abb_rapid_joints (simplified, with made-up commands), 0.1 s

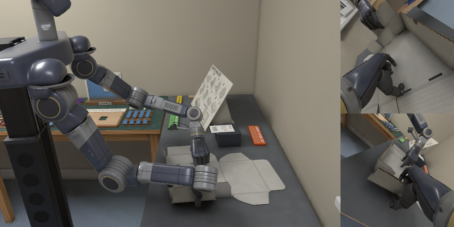R joints 7 32 21 64 36 -109 -101, 482 -198 58, 1 19 -98, 6 98 19, 27, tips 16 16 107, 17 72 108, 6 44 74, -9 40 66, -21 39 59. L joints 19 50 -68 50 83 -65 -76, 523 36 10, 1 -1 -100, 3 100 -1, 40, tips 15 -10 116, 15 -85 118, 6 -43 74, -10 -40 66, -21 -39 60. Torso joints 599. Base. Camera 353 -1031 749, 6 91 -40, 100 -9 -5
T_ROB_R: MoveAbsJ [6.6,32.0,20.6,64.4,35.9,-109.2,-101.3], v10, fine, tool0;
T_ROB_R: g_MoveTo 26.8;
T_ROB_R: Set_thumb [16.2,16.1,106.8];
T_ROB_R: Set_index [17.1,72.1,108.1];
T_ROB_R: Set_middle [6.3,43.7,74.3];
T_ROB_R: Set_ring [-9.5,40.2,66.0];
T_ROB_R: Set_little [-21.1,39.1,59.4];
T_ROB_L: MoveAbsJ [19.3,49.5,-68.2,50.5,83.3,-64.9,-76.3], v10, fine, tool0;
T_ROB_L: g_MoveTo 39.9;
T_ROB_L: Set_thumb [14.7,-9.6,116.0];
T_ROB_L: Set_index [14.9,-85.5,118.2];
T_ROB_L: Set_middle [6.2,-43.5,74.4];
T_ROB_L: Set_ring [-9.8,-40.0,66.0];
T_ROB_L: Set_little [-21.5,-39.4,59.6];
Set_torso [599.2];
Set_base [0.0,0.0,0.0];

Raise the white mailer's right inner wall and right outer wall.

T_ROB_R: MoveAbsJ [6.9,32.3,19.7,64.5,34.2,-108.7,-101.3], v50, fine, tool0;
T_ROB_R: g_MoveTo 20.6;
T_ROB_R: Set_thumb [16.2,22.1,105.8];
T_ROB_R: Set_index [17.1,68.1,106.0];
T_ROB_R: Set_middle [6.3,43.7,72.4];
T_ROB_R: Set_ring [-9.5,40.2,64.0];
T_ROB_R: Set_little [-20.6,39.1,59.1];
T_ROB_L: MoveAbsJ [17.6,48.6,-67.6,46.4,84.4,-63.9,-79.6], v200, fine, tool0;
T_ROB_L: g_MoveTo 24.7;
T_ROB_L: Set_thumb [13.6,-18.6,117.8];
T_ROB_L: Set_index [14.2,-86.1,119.0];
T_ROB_L: Set_middle [6.3,-43.5,74.5];
T_ROB_L: Set_ring [-9.9,-40.0,66.0];
T_ROB_L: Set_little [-21.6,-39.0,59.6];
Set_torso [597.7];
Set_base [0.0,-0.1,0.0];
